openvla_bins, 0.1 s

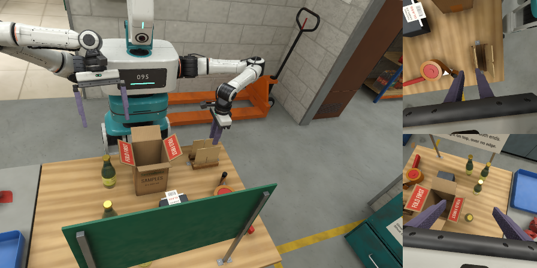R -329 -49 852, 8 96 28, -88 20 -42, 128. L 57 23 1130, -16 72 67, -30 -69 66, 30. Base. Camera 1793, 17 -72 -67

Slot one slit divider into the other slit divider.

128 128 128 128 128 128 255 127 129 130 128 128 128 54 128 128 128
